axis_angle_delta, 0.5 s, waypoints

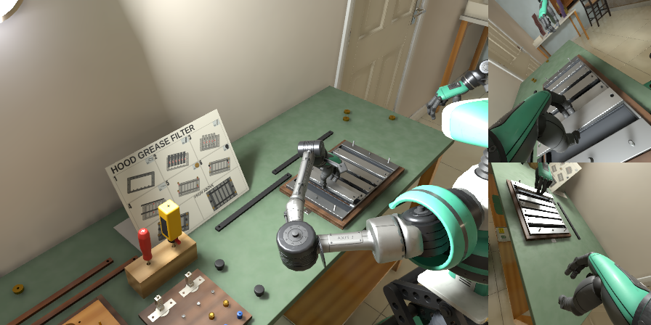R 469 -405 152, 0 0 -100, 63 78 0, 40, tips 14 20 124, 24 74 126, 7 75 125, -10 40 66, -21 40 59. L 470 125 64, 2 -5 -100, -24 97 -5, 32, tips 15 -23 124, 24 -70 125, 6 -70 125, -11 -43 56, -22 -41 51. Base. Camera -284 938 991, 66 -42 -62, -53 -85 1

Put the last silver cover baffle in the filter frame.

right position: 0.0 0.0 0.0; thumb: 0.0 0.0 0.0; index: 0.0 0.0 0.0; middle: 0.0 0.0 0.0; ring: 0.0 0.0 0.0; little: -0.1 0.0 -0.1
left position: 0.1 -0.1 -0.4; rotation: -0.88 -0.47 0.03 1.2; gripper: 1.7; thumb: 0.1 -1.0 -0.2; index: 0.0 0.5 -0.1; middle: 0.0 0.5 -0.1; ring: 0.0 0.0 0.0; little: 0.0 0.0 0.0
